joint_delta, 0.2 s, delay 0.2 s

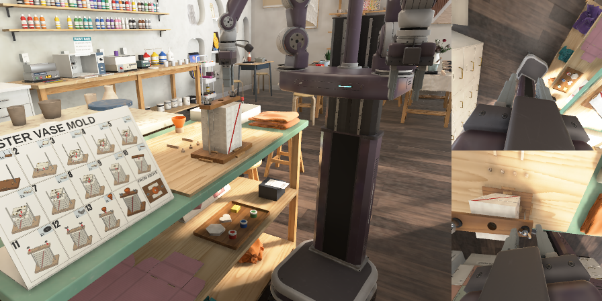R joints 40 -3 27 126 0 31 22, 254 -353 1131, 0 0 -100, -89 -46 0, 38. L joints 20 -4 33 110 0 42 0, 339 291 1155, -1 -1 -100, 35 -94 0, 42. Torso joints 856. Base. Camera 1225 486 1307, -70 -63 -34, -66 75 -3

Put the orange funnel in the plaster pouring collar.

R639655491340506521131539 L501500500500500500499500 B500500500
